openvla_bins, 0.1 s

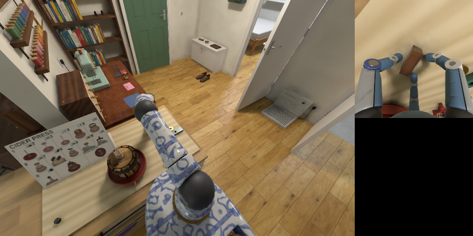R -182 40 1043, 0 65 76, 86 39 -33, 56, tips 0 -36 147, 31 18 147, -31 18 147. Base. Camera 856, 0 -66 -75

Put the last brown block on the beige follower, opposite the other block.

128 128 128 128 128 128 77 128 128 128 130 129 129 127 128 129 128 128 128
